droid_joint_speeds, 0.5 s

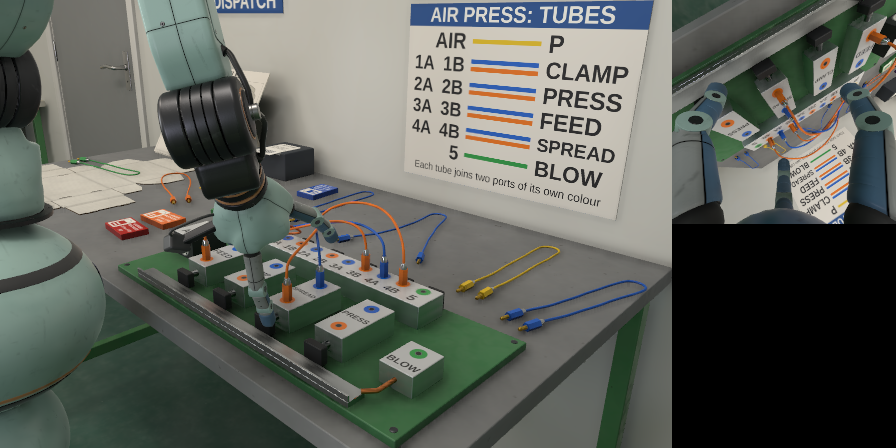R joints 87 32 128 -120 -51 15, 145 -336 111, 57 19 -80, 71 38 60, 138, tips 0 -77 148, 66 38 148, -67 38 148. Torso joints 292. Base. Camera -382 -778 406, 78 52 -34, 55 -83 0

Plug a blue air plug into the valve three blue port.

[0.01, -0.07, 0.01, -0.05, -0.04, 0.07, 0.10, 0.000, 0.021, -0.001, -0.021, -0.012, 0.001, 0.018, -0.010, 0.000, 0.000, 0.000, 0.000, 0.000]
